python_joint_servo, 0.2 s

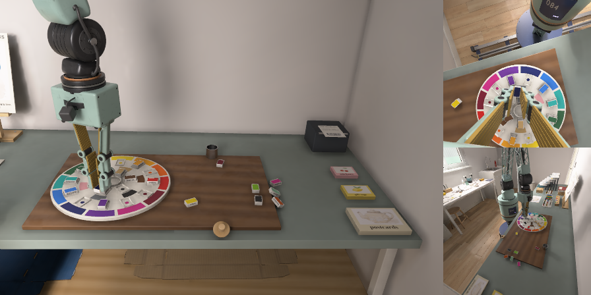R joints 1 21 140 -3 18 -14, 512 -12 79, 2 -2 -100, -28 96 -2, 18. Torso joints 51. Base. Camera 68 -699 566, 72 53 -45, 61 -79 5
arm.servo_j([0.013, 0.373, 2.437, -0.050, 0.307, -0.247])
arm.gripper.move(0.018)
torso.move(0.051)
base.move(0.000, 0.000, 0.000)

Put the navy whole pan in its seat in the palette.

arm.servo_j([-0.009, 0.368, 2.484, -0.018, 0.289, -0.190])
arm.gripper.move(0.013)
